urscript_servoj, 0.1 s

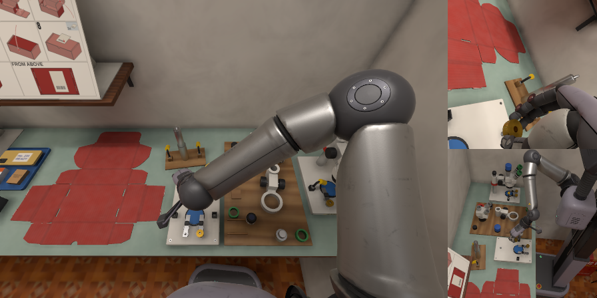R joints 120 4 59 127 -127 -51 106, 337 137 167, 0 0 -100, 81 59 0, 16, tips 12 23 104, 20 51 105, 5 52 105, -9 36 47. Torso joints 821. Base. Camera 124 5 684, 59 5 -81, 8 -100 0
servoj([2.0995, 0.0780, 1.0348, 2.2245, -2.2176, -0.8920, 1.8471])
rq_move(205)
set_thumb([0.012, 0.023, 0.104])
set_index([0.020, 0.051, 0.105])
set_middle([0.005, 0.052, 0.105])
set_ring([-0.009, 0.036, 0.047])
set_torso([0.821])
set_base([0.000, 0.000, 0.0000])

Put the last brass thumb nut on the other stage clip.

servoj([2.0812, 0.0925, 1.0076, 2.2775, -2.3324, -0.7964, 1.7657])
rq_move(251)
set_thumb([0.014, 0.035, 0.101])
set_index([0.019, 0.045, 0.103])
set_middle([0.005, 0.047, 0.104])
